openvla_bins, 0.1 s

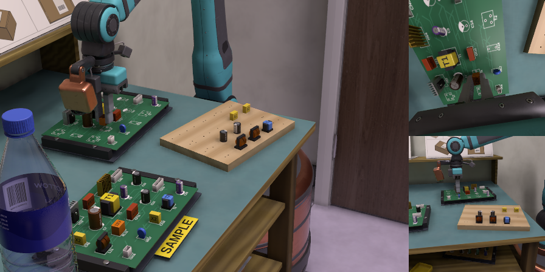R -229 -44 1554, 2 89 46, 92 17 -36, 15. Camera 1582, -2 -89 -46

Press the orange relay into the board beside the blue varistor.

128 129 129 128 128 128 0
